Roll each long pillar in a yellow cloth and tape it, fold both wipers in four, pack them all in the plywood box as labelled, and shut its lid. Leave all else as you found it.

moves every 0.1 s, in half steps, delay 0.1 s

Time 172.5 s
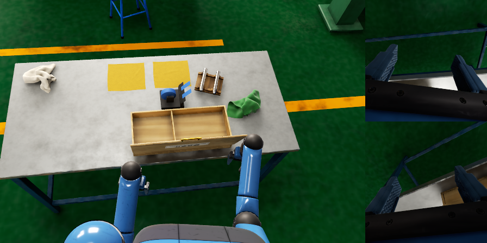C561 R593834381500600500401500516094e580784303 L474834349500600500401500516094e466799273

hold
L490496507502500499500
L478492519506500499500
L461484533511498499500
L444476544515498499500
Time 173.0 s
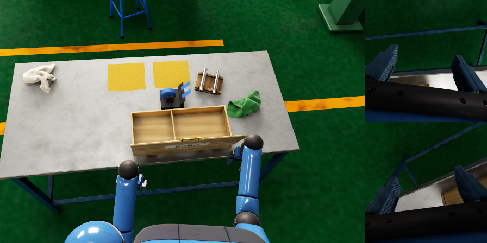C561 R593834381500600500401500516094e580784303 L469832353501600504401500515094e466799275

L438470549517498498500
L438466549519496497500
L439464547520496498500
L441462543518498499500
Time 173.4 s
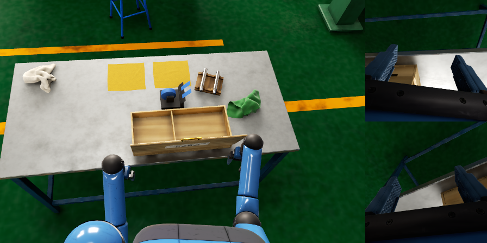C561 R593834381500600500401500516094e580784303 L455825364503598518401501513094e464798280

L442458540515498499500
L443454538513496500500
L445452537512496501500
L447450536511498499500
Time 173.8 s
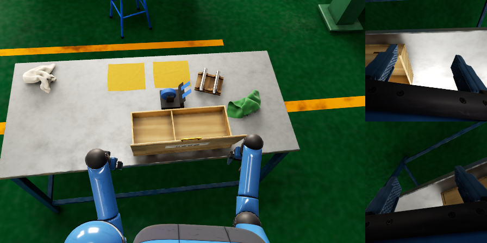C561 R593834381500600500401500516094e580784303 L443815372503596528401500511094e461797288

L447446533511498499500
L448440530509496500500
L450436529509496500500
L452434528511496499500
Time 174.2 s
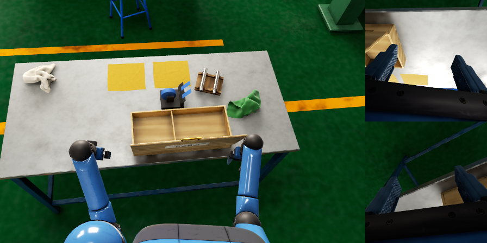C561 R593834381500600500401500516094e580784303 L431802379503593535400500509094e454793298

L458442523509496500500
L468454517507498501500
L482472510
L493488504
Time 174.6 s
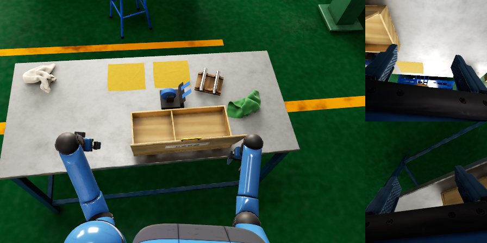C561 R593834381500600500401500516094e580784303 L424792383503592540400500507094e449790305

hold
hold
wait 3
L501500497502500499500
hold
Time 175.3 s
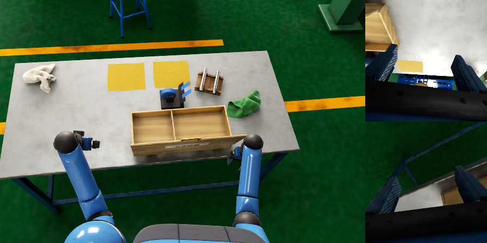C561 R593834381500600500401500516094e580784303 L424792383503591540400500507094e449790304

hold
hold
B500499501
B499496502
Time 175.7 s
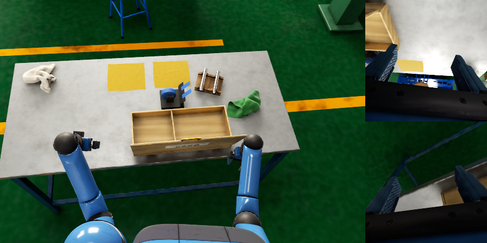C561 R593834381500600500401500515094e580784303 L424792383503591541400500507094e449790304

B497491504
B495486507
B494481510
B493477511
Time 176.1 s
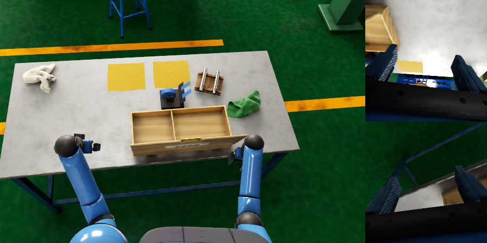C561 R595834380500600500401500513094e584784301 L426793379503591541400501505094e453790300

L504496498 B491474513
B490470515
B489466518
B488462520
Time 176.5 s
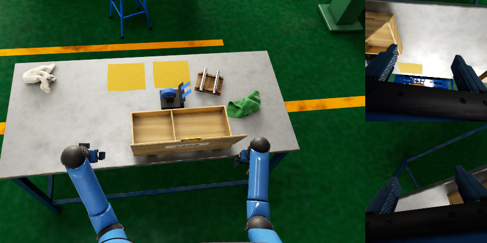C561 R601834377500600500400500509094e594784298 L432792368501591541400501500094e463790291

B487459521
B487456522
B486453523
B485450525
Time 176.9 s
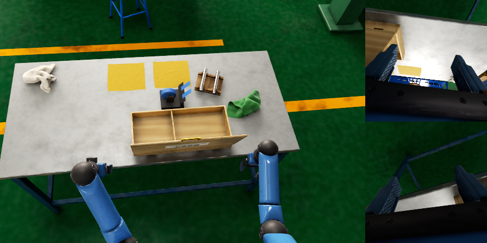C561 R610834374500600500400500502094e608784295 L442792354498591541400500494094e478790279

B484448526
B484447527
B483445528
B483444529
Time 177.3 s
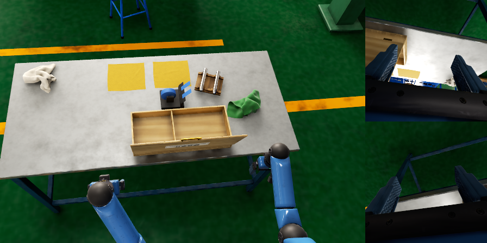C561 R621834371500600500400500494094e626784292 L456792337494591541401500485094e497790265

B483444528
B483443528
B482443529
B483444529
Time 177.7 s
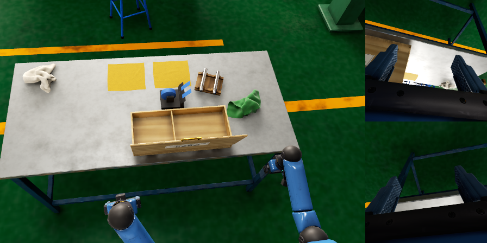C561 R633834369500600500401500485094e644784290 L471792320491591540403500477094e519790252

B483445528
B484446527
B484447527
B484449526
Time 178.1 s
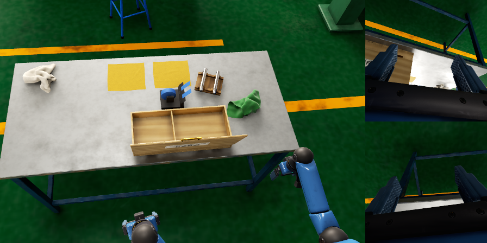C561 R644834368500600500403500477094e663784291 L488792305487591539405500468094e541790242

B485452525
B486454523
B486457522
B487460520
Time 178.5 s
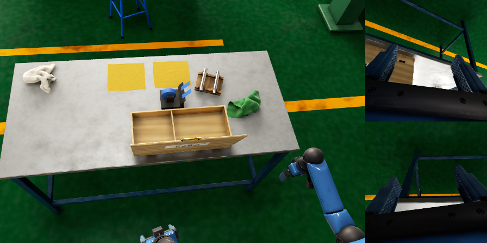C561 R654834367500600500405500470094e678784292 L503792294484591538408500462094e560790234

B489463518
B490467517
B490471515
B492475513
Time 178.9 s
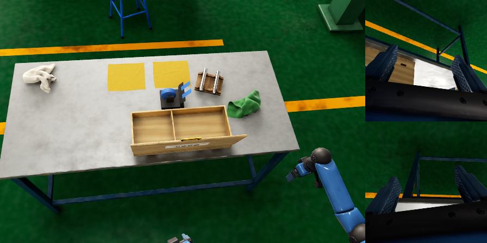C561 R662834368500600500406500465094e689784293 L514792286482591537410500457094e574790230

B493479511
B495483509
B496488506
B498493504
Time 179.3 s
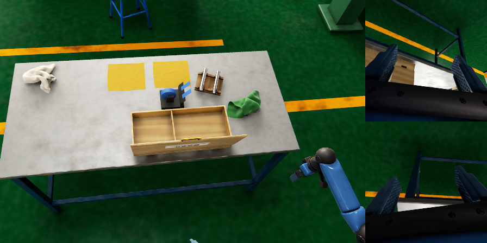C561 R665834368500600500407500462094e695784295 L520792283481591537411500454094e582790228

B499497501
B500497501
B499494503
B499490506
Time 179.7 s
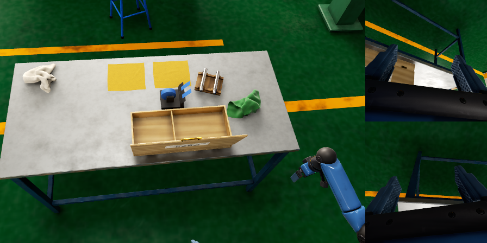C561 R665834369500600500408500462094e696784295 L520792282482591537411501454094e584790228

B500485507
B500480510
B499476512
B499472514
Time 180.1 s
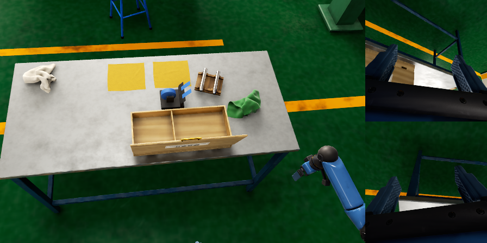C561 R669834371500600500409500459094e701784299 L527792280480591536413500451094e591790228

B500468516
B500465519
B499461521
B499457523
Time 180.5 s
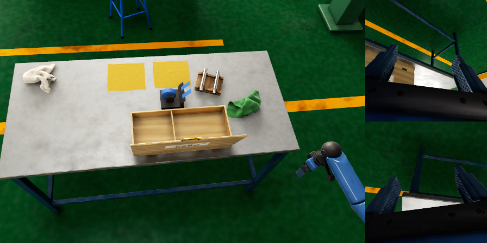C561 R674834376500600500411500454094e711784306 L537792278478591535416501446094e604790229

B499454524
B500451526
B500447527
B500444529
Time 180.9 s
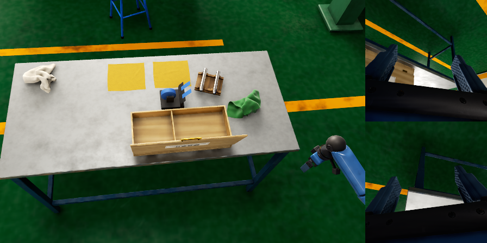C561 R681834384500600500415500447094e723784317 L552792275476591533420501440094e623790232

B499442530
B500441531
B500439532
B500437533
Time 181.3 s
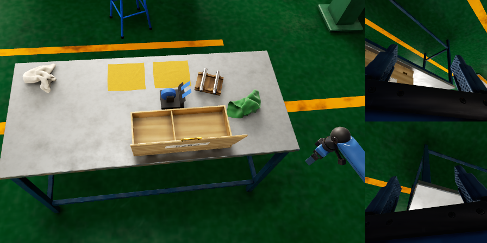C561 R688834395500600500421500439094e736784332 L571792274473591531426500432094e645790238

B499435534
B500435534
B500434535
B500433535
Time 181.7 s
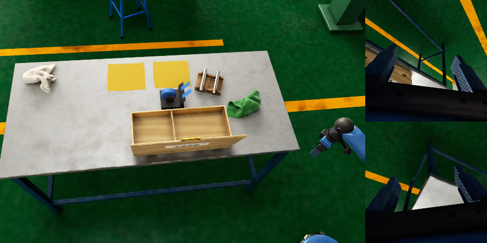C561 R695834407500600500428500431094e750784349 L591792274469591528434500425094e668790246

B500433535
B500434534
B499435534
B499435534
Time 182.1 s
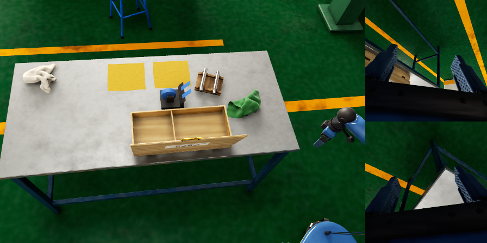C561 R701834420500600500435500424094e761784368 L611792277467591524442500419094e691790257

B500436534
B500438532
B500440531
B500441531
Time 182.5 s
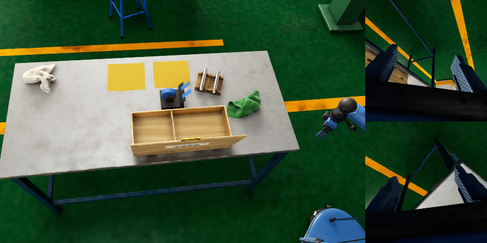C561 R705834433500600500443500418094e770784387 L630792281464591521451500413094e712790270

B500444530
B499446528
B499449526
B499452525
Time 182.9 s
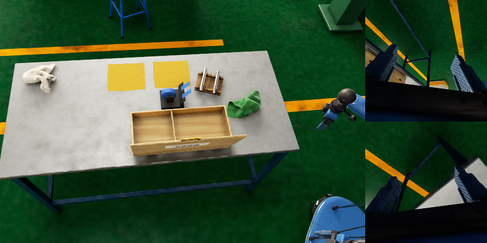C561 R707834444500600500451500413094e776784404 L646792287463591517458500409094e729790282

B500456524
B500459522
B499462519
B499466517
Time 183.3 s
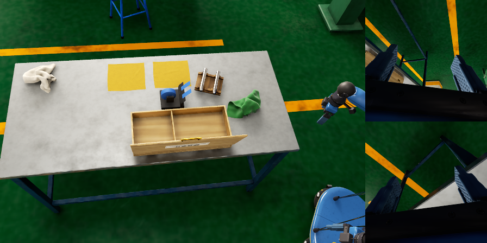C561 R708834453500600500457500410094e780784418 L658792292462591515465500406094e741790293

B500471516
B500475514
B499479511
B499483509
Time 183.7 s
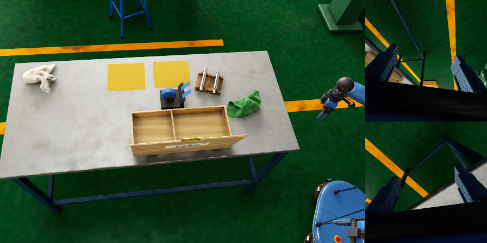C561 R709834458500600500461500408094e782784427 L665792295461591513469500405094e748790300

B500487506
B500491504
hold
hold
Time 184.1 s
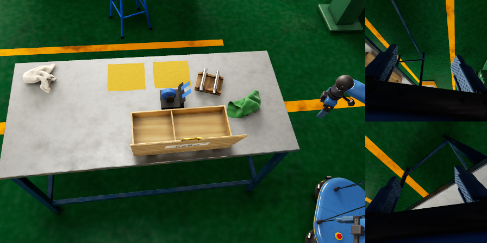C561 R709834460500600500462500408094e782784430 L668792297461591512470500405094e750790302

hold
hold
hold
hold
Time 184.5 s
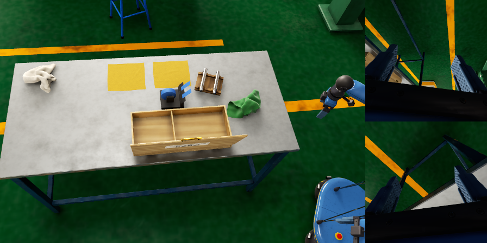C561 R709834460500600500462500408094e782784429 L667792296461591513470501405094e750790302

hold
B500498501
B500495503
B501490505
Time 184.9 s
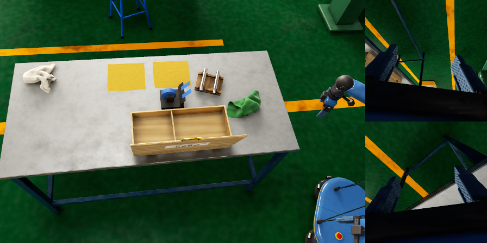C561 R709834460500600500462500407094e782784430 L668792297461591513470500405094e750790303

B502485507
B502481510
B502477512
B502472514
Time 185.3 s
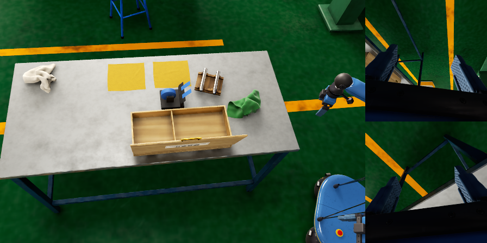C561 R708834465500600500465500406094e782784437 L672792300461591511473500404094e754790308

B503467516
B503464519
B504460521
B504456522
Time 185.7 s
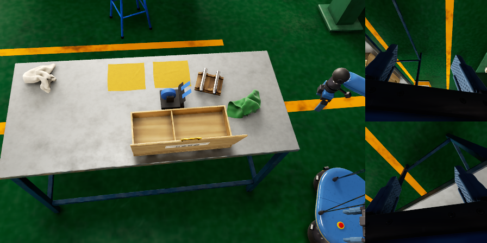C561 R707834473500600500470500405094e782784449 L680792306460591509478501402094e761790320

B504453524
B505450526
B506446527
B506443528
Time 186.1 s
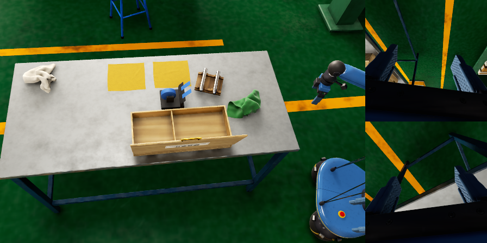C561 R704834485500600500478500403094e781784467 L690792316459591506486501401094e770790336

B506441530
B506439532
B506436533
B507434533
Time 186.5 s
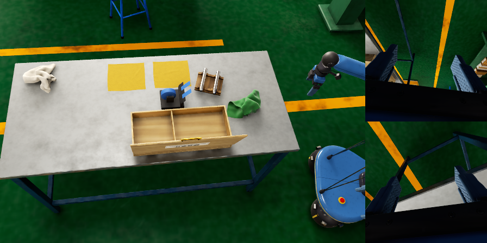C561 R699834498500600500487500401094e778784488 L701792330459591502496500400094e780790357

B507432534
B507431535
B508430536
B508430536
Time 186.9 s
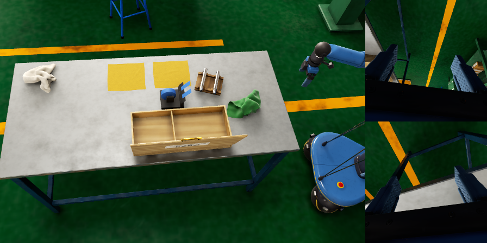C561 R692834513500600500498500400094e771784512 L713792346459591498506500400094e787790381

B508429536
B508429537
B508429537
B507429536
